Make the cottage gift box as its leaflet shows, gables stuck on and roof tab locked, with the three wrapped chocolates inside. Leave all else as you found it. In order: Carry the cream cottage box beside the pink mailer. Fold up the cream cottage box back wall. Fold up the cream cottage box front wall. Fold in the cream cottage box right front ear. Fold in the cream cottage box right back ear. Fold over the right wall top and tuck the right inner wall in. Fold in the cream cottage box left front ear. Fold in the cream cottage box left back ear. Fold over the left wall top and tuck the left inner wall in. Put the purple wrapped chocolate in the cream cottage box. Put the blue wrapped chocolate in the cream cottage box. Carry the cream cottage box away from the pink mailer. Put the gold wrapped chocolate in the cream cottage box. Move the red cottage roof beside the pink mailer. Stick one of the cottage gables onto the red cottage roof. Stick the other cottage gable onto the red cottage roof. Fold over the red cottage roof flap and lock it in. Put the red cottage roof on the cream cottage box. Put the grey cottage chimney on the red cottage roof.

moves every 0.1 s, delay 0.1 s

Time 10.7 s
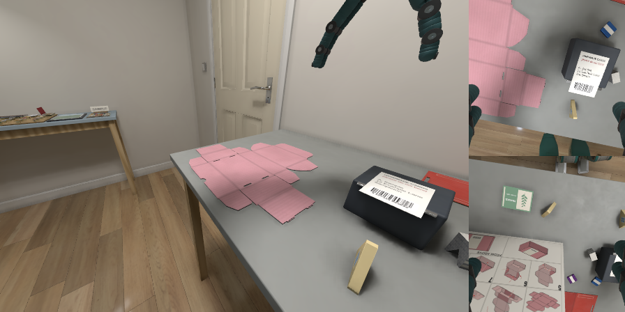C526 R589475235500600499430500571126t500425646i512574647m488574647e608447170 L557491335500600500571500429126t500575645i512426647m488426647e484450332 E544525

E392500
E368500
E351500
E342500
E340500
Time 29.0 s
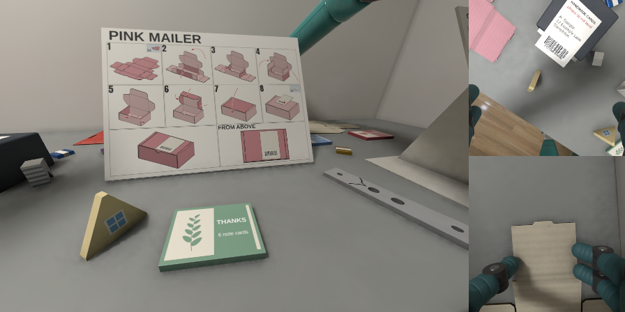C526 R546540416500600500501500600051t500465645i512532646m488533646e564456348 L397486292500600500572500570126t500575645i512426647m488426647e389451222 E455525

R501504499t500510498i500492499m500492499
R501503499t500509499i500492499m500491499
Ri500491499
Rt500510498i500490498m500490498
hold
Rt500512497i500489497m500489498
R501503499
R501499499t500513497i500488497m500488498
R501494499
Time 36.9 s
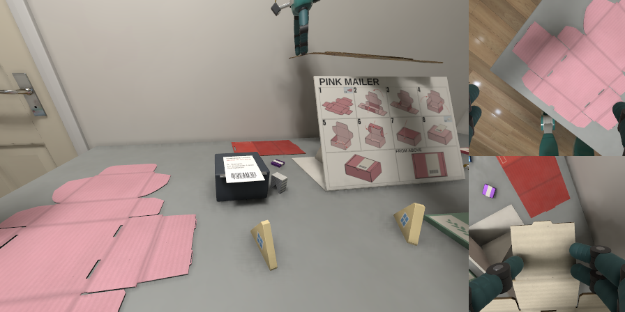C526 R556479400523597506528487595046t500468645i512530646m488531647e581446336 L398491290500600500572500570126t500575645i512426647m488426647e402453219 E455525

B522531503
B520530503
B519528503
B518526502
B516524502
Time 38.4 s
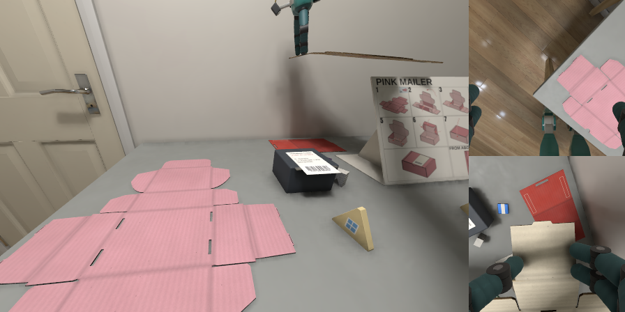C526 R556478400523597507528487595046t500468645i512530646m488531647e579446335 L398491290500600500572500570126t500575645i512426647m488426647e400453218 E455525

hold
R480501492497506500500 Lt500497500i500503500m500503500
R459502484495512501500e475494505 Lt500489500i500511500m500511500
R450502481494514500500e469489503 Lt500488500i500512500m500512500
R452501481494514500500e467487502 Lt500490500i500511500m500511500
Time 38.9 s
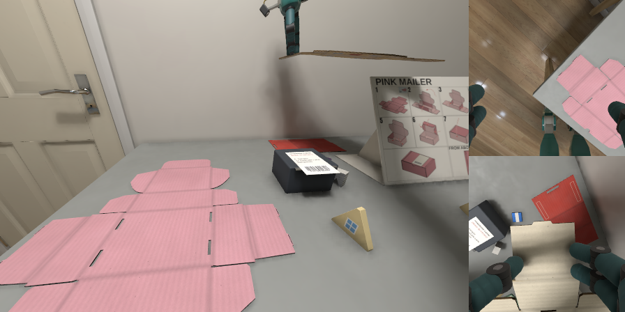C526 R545479395522598499539492592046t500468645i512530646m488531647e573445337 L398491290500600500572500570117t500568646i512434647m488434647e400454218 E455525

R455505481494514500500e468492502 Lt500493500i500511500m500511500
R458509481495515500500e472496502 Lt500494500i500511500m500511500
R461516481496516500500e479498501 Lt500494500i500511500m500511500
R465524481497517500500e486503502 Lt500494500i500511500m500511500
R469531481498518500500e493509503 Lt500493500i500511500m500511500
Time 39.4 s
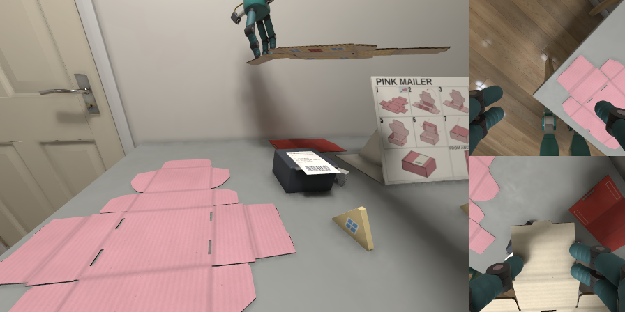C526 R521485385520597484564499577046t500468645i512530646m488531647e558441338 L398491290500600500572500570089t500556646i512450647m488450647e400453218 E455525

R473536481498519500500e498512503 Lt500492500i500511500m500511500
R475538480498520500500 Lt500491500i500512500m500512500
R475540480499521499500 Lt500491500i500511500m500511500
R476537479500523500500 Lt500491500i500505500m500505500
R478535478500526500500 Lt500491500i500504500m500504500
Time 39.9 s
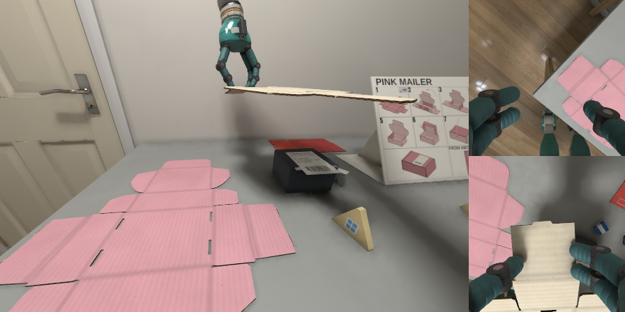C526 R506505374514596476588499548046t500468645i512530646m488531647e555447340 L398491290500600500572500570060t500544646i512467647m488467647e400453218 E455525

R480534478500528501500 Lt500489500
R481533477500529501500 Lt500498499i500505499m500505499
R483532477499530501500 Lt500491498i500509498m500509498
R483531477499529500500 L503502500500498500500t500497499i500502499m500502499
R485530478499527500500 L520510502502488503500t500491498i500504499m500504499e498497494
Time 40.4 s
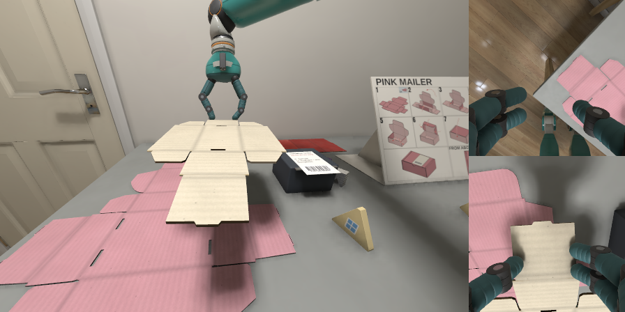C526 R495524361499596472600500496046t500468645i512530646m488531647e559453341 L398491290500600500571500570041t500532645i512474646m488474646e400453218 E455525

R487529479500525500500 L538519503504477505500t500500501i500496501m500496501e497498493
R490528481500522500500 L547523503506472505500
R491528482501519500500 L549524503507471505500
R491527484502517500500 L548523503507471505500
R493526486502515499500 L547523504508471504500
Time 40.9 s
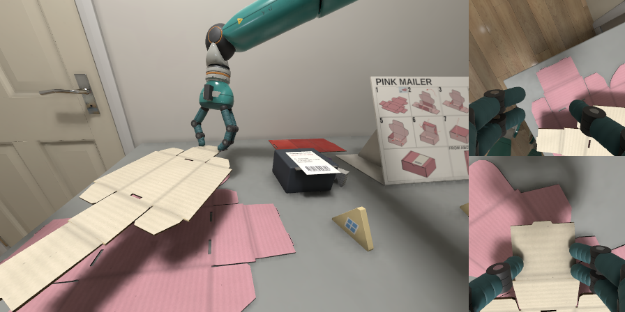C526 R488540350488597477589500455046t500468645i512530646m488531647e561457342 L420502292489599507535497594043t500531646i512471647m488471647e399454217 E455525

R495524490503511498500 L547523504509471503500
R496521493504507498500 L547524504510471502500
R497518496505504497500 L547523504510471502500
R498517497506502496500 L547523503511472502500
R499516499507501495500 L548523504512472502500
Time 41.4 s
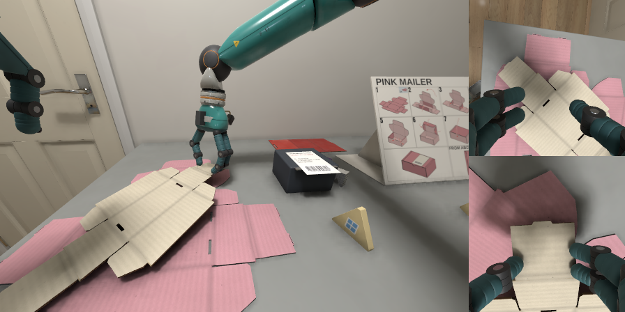C526 R485552346490598486581500442046t500468645i512530646m488531647e557460342 L446514294477596516483480596043t500531646i512471647m488471647e405458228 E455525

R499514499507500495500 L548523504512472501500
R499512499507500496500 L547523504513473500500
R499511499506500496500 L547523504514473500500
R499510499505500497500e488499499 L547524503515473500500e542511530
R500508499504500498500 L544522503514475499500e542504526
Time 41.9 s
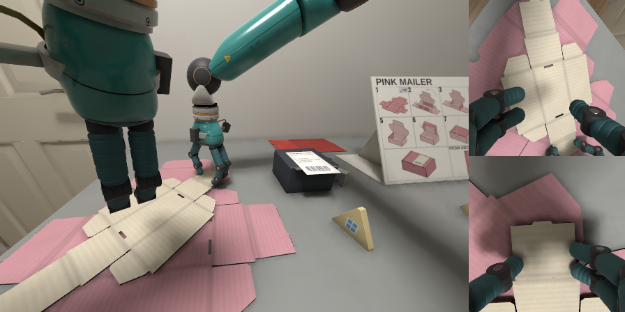C526 R485559346498600498581500441046t500468645i512530646m488531647e550461342 L472527295466591524440459568043t500531646i512471647m488471647e423466246 E455525

L527513502509485499500
R500504500
L499500501
hold
hold
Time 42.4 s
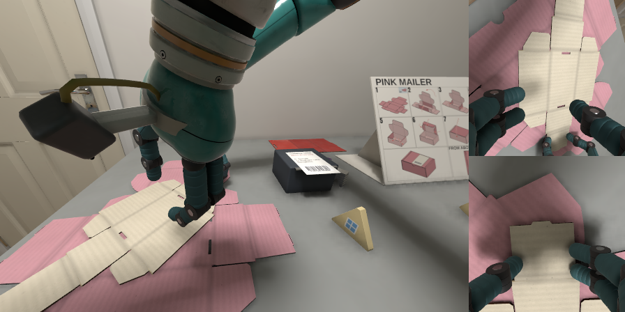C526 R485560346500600500581500441046t500467645i512530646m488531646e548461342 L481532296462588527428453551044t500531646i512471647m488471647e435468253 E455525

hold
hold
L499500501
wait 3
R500500501499500498500 L499506501
R499496501497500495500 L498513501
R497491502495500494500 L497516501
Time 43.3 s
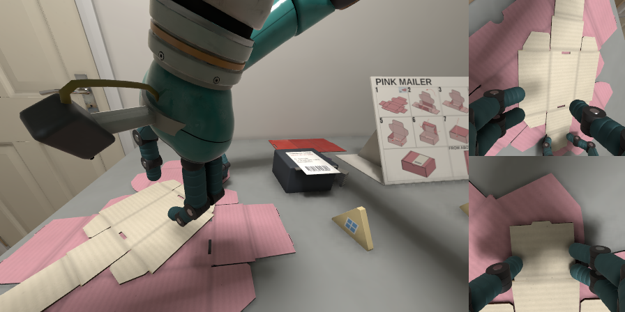C526 R485560346502600499581498441046t500467645i512530646m488531646e547461342 L481533296462588527428453552044t500531646i512471647m488471647e434468253 E455525

R497489502494500493500 L497514501
R497489502494500491500 L499509501
R496490502494500490500
R495490503493500490500
R495489503492500489500
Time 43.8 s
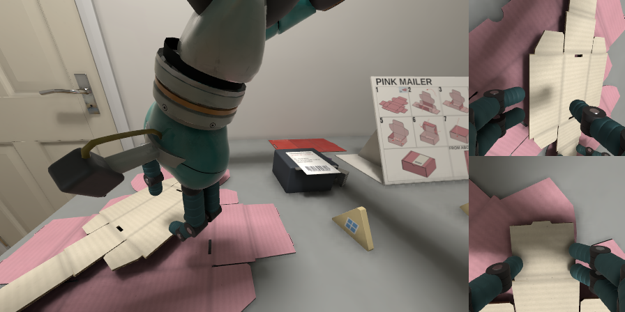C526 R484554347516598488579480443046t500467645i512530646m488531646e539462341 L480539297462588527428453552044t500531646i512471647m488471647e434472253 E455525

R495489503493500489500
R496491503494500490500
R498495501496500494500
R499499500
hold
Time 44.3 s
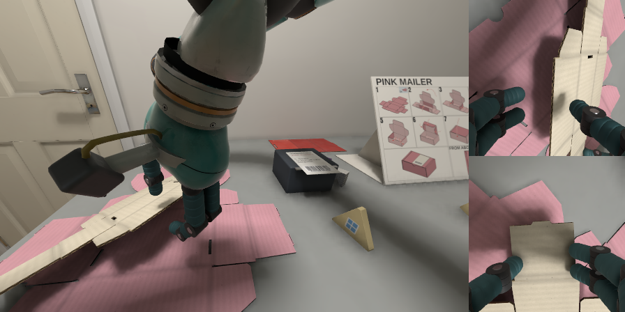C526 R482549348533592477574460446046t500467645i512530646m488531646e527465338 L480539297462588527428453552044t500531646i512471647m488471647e434472253 E455525

hold
hold
R500500500
hold
L500500499
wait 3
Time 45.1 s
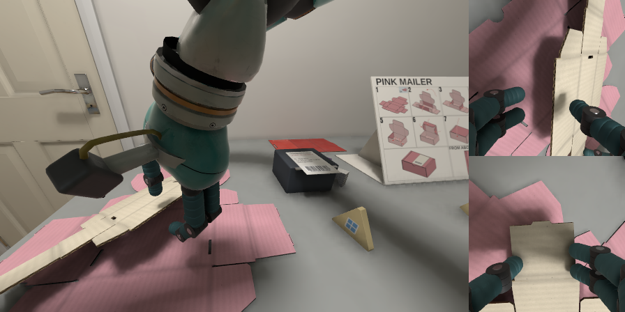C526 R482549348533592477574460446046t500467645i512530646m488531646e527465338 L480539296462588527428453552044t500531646i512471647m488471647e434472253 E455525

L496503503
L492506506
L491507506
L491506506
L491506507
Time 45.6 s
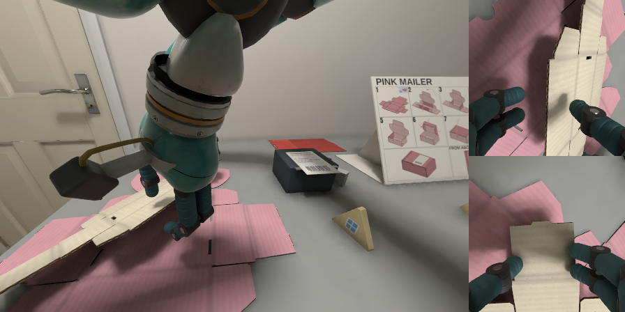C526 R482549348533592477574460446046t500467645i512530646m488531646e527465338 L477541299462588527428453552044t500531646i512471647m488471647e433473252 E455525

L491506506
L494504503
hold
hold
L501500500
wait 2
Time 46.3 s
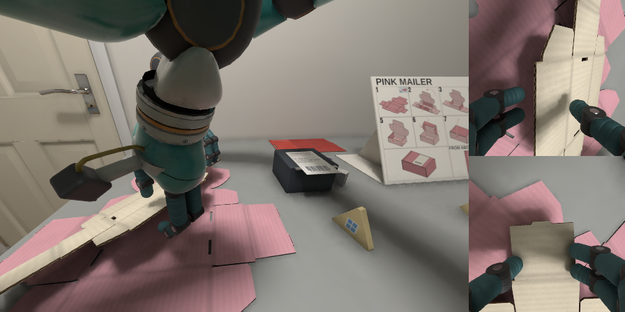C526 R482549348533592477574460446046t500467645i512530646m488531646e527465338 L474543301462588527428453552044t500531646i512471647m488471647e431474251 E455525

hold
L501500500
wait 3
Lt500495500i500505500m500505500
hold
Lt500495500i500505500m500505500
Lt500495500i500505500m500505500
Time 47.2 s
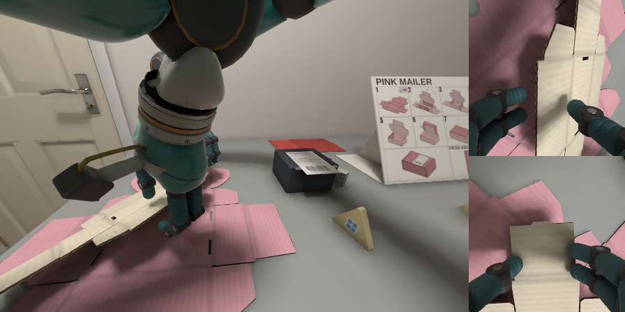C526 R482549348533592477574460446046t500467645i512530646m488531646e527465338 L475543301462588527428453552037t500528646i512474647m488474647e432474251 E455525

Lt500495500i500505500m500505500
Lt500495500i500505500m500505500
Lt500495500i500505500m500505500
Lt500495500i500505500m500505500
Lt500495500i500505500m500505500
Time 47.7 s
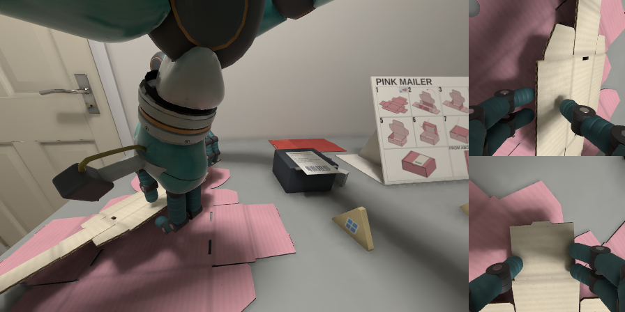C526 R482549348533592477574460446046t500467645i512530646m488531646e527465338 L475543301462588527428453552023t500521646i512481647m488481647e432474251 E455525

Lt500495500i500505500m500505500
Lt500495500i500505500m500505500
Lt500495500i500505500m500505500
Lt500495500i500505500m500505500
Lt500495500i500505500m500505500
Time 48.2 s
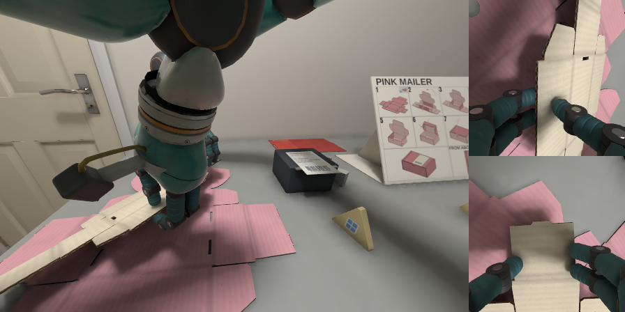C526 R482549348533592477574460446046t500467645i512530646m488531646e527465338 L475543301462588527428453552008t500513646i512488647m488488647e432474251 E455525

Lt500499500i500501500m500505500
Lt500495497i500504498m500504498
Lt500487493i500511495m500510495
Lt500479489i500516492m500515492
Lt500479489i500517492m500515492
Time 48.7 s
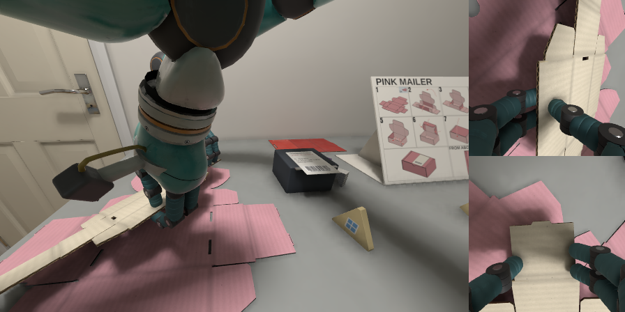C526 R482549348533591477574460446046t500468645i512530646m488531646e527465338 L474543301462588528428453552001t500509645i512491646m488492646e432474251 E455525

hold
Lm500515493
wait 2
R502504499503500504500 L500502500496501494500
R505508497506500508500 L499503501493501489500
R505509497506501510500 L498504502492500488500
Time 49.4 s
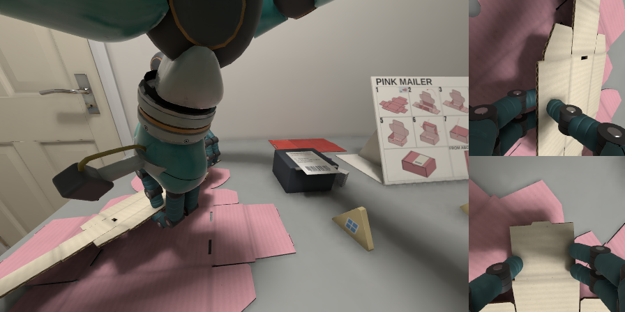C526 R482550348531593478575462446046t500468645i512530646m488531646e529465339 L475543301465590526427456553000t500508644i512491646m488492646e431474251 E455525

R504509498506500510500 L498505502491500488500
R504509498506500509500 L497506503491500487500m500517491
R504509498506500509500 L495506503492500487500
R503509497506500509500 L495506503492500488500
R503509498507499509500 L495507504491500488500
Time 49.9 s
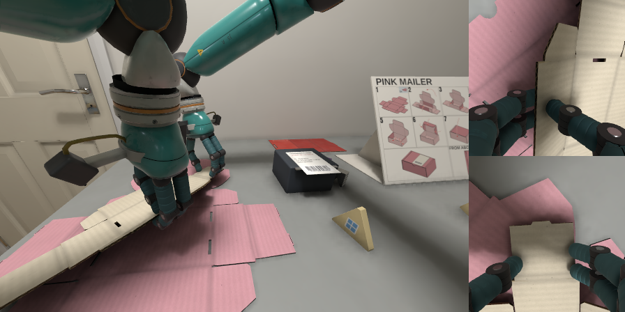C526 R484555346514598490580482442046t500467645i512529646m488531646e540462341 L474546302486598510420483558000t500508644i512491646m488491647e425479247 E455525

R503510498506499510500 L494508505491500488500
R503511498505499509500e513497501 L493509504492500487500
R502507499504500505500t500512497i500490498m500490498 L493505505492500487500
Rt500492503i500507503m500506502 L493501505491500487500t500482490
Ri500510503m500509503 L494499505492500488500
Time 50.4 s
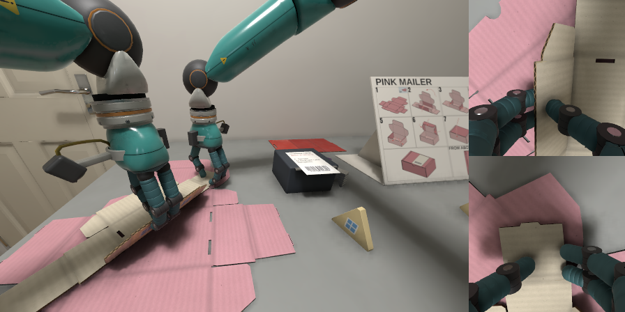C526 R485560345500600500581500442022t500481642i512520644m488521644e547460342 L471550304509599494420511559000t500508644i512490647m488491646e424485245 E455525

Ri500509502m500510503 L497499502495500493500
Rt500491502i500503500m500504501
Rt500491502m500499500 L500500500
Rt500491502 Lt500483491i500518491
R500500500500500500500t500492502
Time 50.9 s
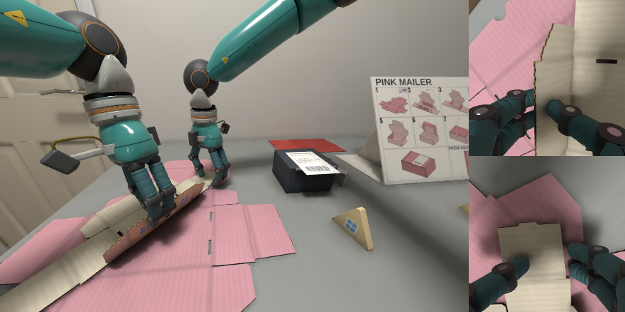C526 R485560345500600501581501442038t500474644i512528647m488529647e547460342 L469550305519597486421524557000t500507644i512490647m488491646e425486245 E455525

Rt500492502
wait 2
Rt500497501
Rt500498501
R499502501t500499500 L497500502498498497500
R499504501t500499500 L494500504496497494500
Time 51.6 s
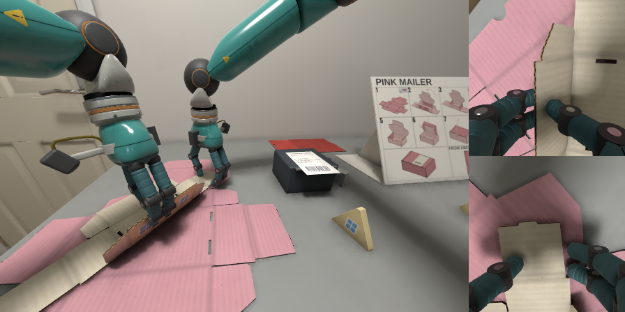C526 R485559345499600501581501442043t500468646i512528646m488528647e548460342 L469550305519597486421524557000t500507644i512491647m488491646e425486245 E455525

Rt500500501 L493500505496498493500
Rt500500501 L493500506496499494500
R501503500 L492501507495500494500
L492502507495500492500
Rt500500499 L491504508495500492500
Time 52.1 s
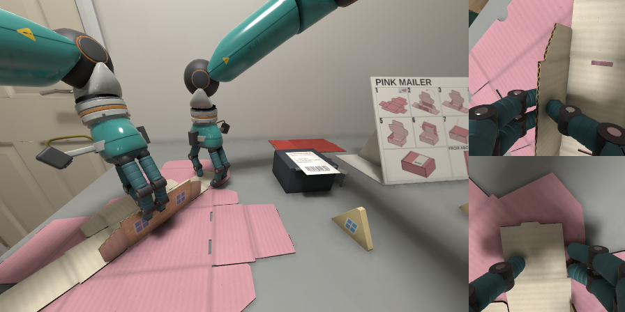C526 R485559346498600501581502441042t500469646i512528646m488528647e548460342 L466550307531592478424538552000t500507644i512492646m488492646e428488247 E455525

L491505507496500493500
L493505506499500498500t500485493
Rt500501500 L494505506502500503500
Rt500502500 L493506506503500505500
L493507505503500505500
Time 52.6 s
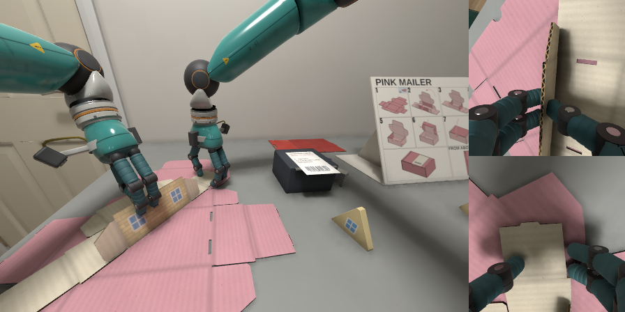C526 R485560346499600501581502441042t500469645i512528646m488528647e548460342 L462551310536590476426543551000t500507644i512492645m488493645e434488250 E455525

L494507505503500505500
Rt500503500 L495508505503500505500t500483491i500514493
Rt500503501 L495509504504500506500
L496508504504500505500
L498507503502500503500
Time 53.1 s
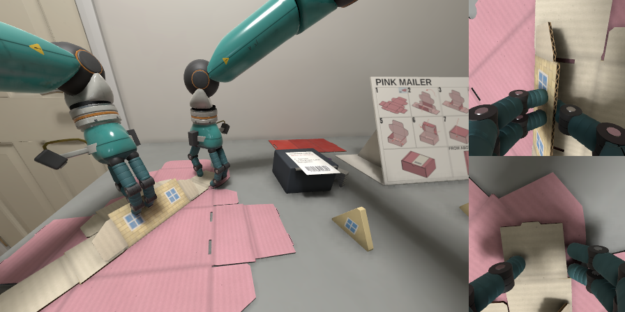C526 R485560346498600501581502442041t500470646i512528646m488528647e548460342 L458553312528594481422534553000t500509645i512494644m488494644e433487250 E455525

Lt500480489i500513495m500514494
hold
Rt500503499
Rt500499499i500503500m500503499 L500504501501500502500
R501500500t500497499i500505500m500505499 L503500499503500505500
R501497500t500496500 L506497496504501507500
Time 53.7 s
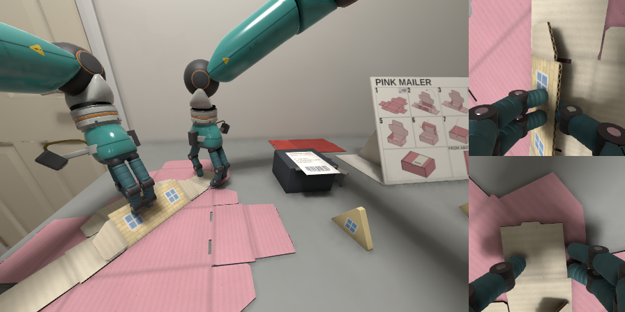C526 R485560346498600501581502442041t500470646i512529647m488528647e548460342 L458553313527595482422533553000t500509645i512493644m488493644e433487250 E455525

R500492500t500497500m500503500 L509495495505501507500
R500488500 L510494494505500507500
R500485500 L510495492504500507500i500512495m500512495
R500482500 L510496492504500507500
R498475499499500499500 L509498492506500509500
